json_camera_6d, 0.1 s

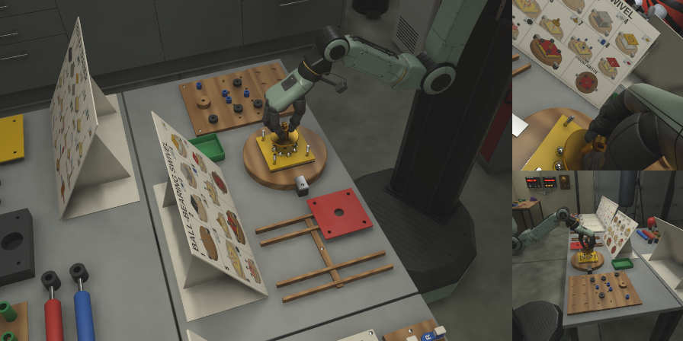R 77 -114 1384, 1 66 75, -95 24 -19, 12, tips 19 38 149, 32 68 150, 9 70 150, -14 52 67. Base. Camera 1071, -2 -66 -75
{"arm": {"position": [0.077, -0.114, 1.384], "rotation": [0.310, 0.713, -0.629, -0.951, 0.242, -0.194], "gripper": 0.012, "thumb": [0.019, 0.038, 0.149], "index": [0.032, 0.068, 0.150], "middle": [0.009, 0.070, 0.150], "ring": [-0.014, 0.052, 0.067]}, "base": [0.000, 0.000, 0.000]}

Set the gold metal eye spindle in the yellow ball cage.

{"arm": {"position": [0.078, -0.101, 1.395], "rotation": [0.311, 0.709, -0.633, -0.950, 0.244, -0.194], "gripper": 0.000, "thumb": [0.023, 0.063, 0.140], "index": [0.028, 0.055, 0.145], "middle": [0.008, 0.058, 0.144], "ring": [-0.014, 0.052, 0.067]}, "base": [0.000, 0.000, 0.000]}
